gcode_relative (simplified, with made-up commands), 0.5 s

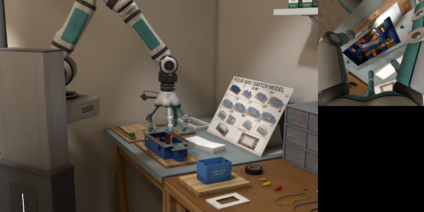R 292 -345 102, -2 2 -100, 82 -57 -3, 121, tips 0 -69 146, 113 -37 129, 40 55 147, -40 55 147, -113 -36 129. Base. Camera -1103 -1153 521, 84 51 -20, 52 -86 -1

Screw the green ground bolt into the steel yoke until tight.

G91 G1 X0.0 Y0.0 Z0.0 A0.0 B0.0 C0.0 S158.1
M100 (thumb) 0.0 -20.5 0.2
M100 (index) -26.4 8.8 17.2
M100 (middle) 12.5 16.8 0.1
M100 (ring) -11.9 16.2 0.1
M100 (little) 27.6 8.7 17.9
